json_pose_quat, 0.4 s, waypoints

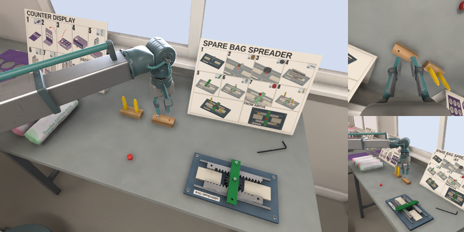R 645 -545 90, 0 0 -100, -56 83 0, 23. Base. Camera 178 -721 617, 64 18 -75, 29 -96 2
{"arm": {"position": [0.645, -0.545, 0.090], "rotation": [0.001, 0.292, -0.956, 0.002], "gripper": 0.023}, "base": [0.000, 0.000, 0.000]}

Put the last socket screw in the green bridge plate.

{"arm": {"position": [0.656, -0.518, 0.061], "rotation": [0.003, 0.495, -0.869, -0.001]}}
